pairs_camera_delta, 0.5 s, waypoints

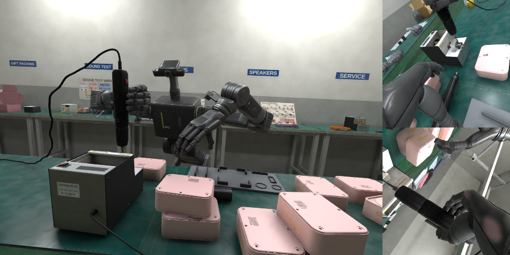R -198 -65 522, -40 20 -89, 91 14 -38, 40, tips 15 20 125, 21 75 125, 4 75 126, -12 75 122, -28 72 109. L 12 70 585, -21 95 24, 78 1 62, 96, tips 15 22 118, 21 -115 119, 4 -116 120, -13 -116 117, -29 -113 96. Base. Camera 303, 5 -98 -17

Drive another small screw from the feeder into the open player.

R: position x=+0 y=-2 z=+0 rotation rx=-0.1 ry=+0.0 rz=+0.0 grip=-15 thumb thumb_x=-3 thumb_y=+19 thumb_z=-4 index index_x=+0 index_y=-11 index_z=-2 middle middle_x=+0 middle_y=-4 middle_z=-1 ring ring_x=+0 ring_y=-3 ring_z=+0 little little_x=+0 little_y=+0 little_z=+0 | L: position x=+0 y=+0 z=+0 thumb thumb_x=+0 thumb_y=-1 thumb_z=+0 index index_x=+0 index_y=+1 index_z=+0 middle middle_x=+0 middle_y=+0 middle_z=+0 ring ring_x=+0 ring_y=+0 ring_z=+0 little little_x=+0 little_y=-1 little_z=-1 | base forward=+0 left=+0 turn_left=+0.0
